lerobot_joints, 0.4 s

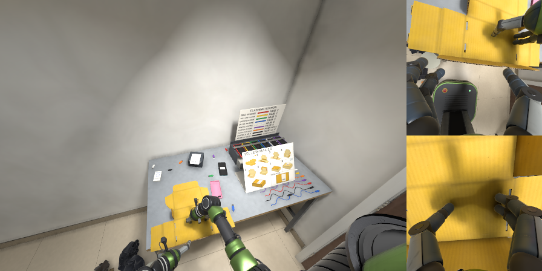R joints -11 5 81 38 -74 88, 510 -76 841, 16 -2 -99, 4 -100 3, 74, tips 0 -46 145, 12 45 146, -12 45 147. L joints -17 -30 114 58 -48 74, 375 53 914, 53 -21 -82, 3 -96 27, 119, tips 0 63 145, 12 -84 138, -12 -62 147. Torso joints 755. Base. Head -13 37. Camera 114 -19 1776, 78 -18 -60, -22 -98 0
{"right_j1.pos": -11.1, "right_j2.pos": 4.5, "right_j3.pos": 81.1, "right_j4.pos": 38.3, "right_j5.pos": -74.3, "right_j6.pos": 88.3, "right_grip.pos": 59, "right_thumb_x.pos": 0.0, "right_thumb_y.pos": -46.3, "right_thumb_z.pos": 145.3, "right_index_x.pos": 11.5, "right_index_y.pos": 44.9, "right_index_z.pos": 146.4, "right_middle_x.pos": -11.5, "right_middle_y.pos": 44.9, "right_middle_z.pos": 146.8, "left_j1.pos": -16.5, "left_j2.pos": -29.6, "left_j3.pos": 113.6, "left_j4.pos": 58.2, "left_j5.pos": -47.8, "left_j6.pos": 73.5, "left_grip.pos": 94, "left_thumb_x.pos": 0.0, "left_thumb_y.pos": 63.1, "left_thumb_z.pos": 145.3, "left_index_x.pos": 11.5, "left_index_y.pos": -84.0, "left_index_z.pos": 137.9, "left_middle_x.pos": -11.5, "left_middle_y.pos": -62.3, "left_middle_z.pos": 146.6, "t1.pos": 755.2, "forward.pos": 0.0, "left.pos": 0.0, "turn_left.pos": 0.0, "pan.pos": -12.8, "tilt.pos": 36.8}

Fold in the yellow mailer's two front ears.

{"right_j1.pos": -11.5, "right_j2.pos": 4.6, "right_j3.pos": 79.8, "right_j4.pos": 37.7, "right_j5.pos": -73.4, "right_j6.pos": 87.9, "right_grip.pos": 63, "right_thumb_x.pos": 0.0, "right_thumb_y.pos": -50.1, "right_thumb_z.pos": 145.6, "right_index_x.pos": 11.5, "right_index_y.pos": 45.2, "right_index_z.pos": 146.4, "right_middle_x.pos": -11.5, "right_middle_y.pos": 48.9, "right_middle_z.pos": 146.8, "left_j1.pos": 0.7, "left_j2.pos": -27.2, "left_j3.pos": 118.2, "left_j4.pos": 42.1, "left_j5.pos": -72.4, "left_j6.pos": 77.4, "left_grip.pos": 87, "left_thumb_x.pos": 0.0, "left_thumb_y.pos": 63.9, "left_thumb_z.pos": 145.1, "left_index_x.pos": 11.5, "left_index_y.pos": -63.0, "left_index_z.pos": 146.6, "left_middle_x.pos": -11.5, "left_middle_y.pos": -63.3, "left_middle_z.pos": 146.4, "t1.pos": 754.5, "forward.pos": 0.0, "left.pos": -0.2, "turn_left.pos": 0.0, "pan.pos": -12.8, "tilt.pos": 36.8}
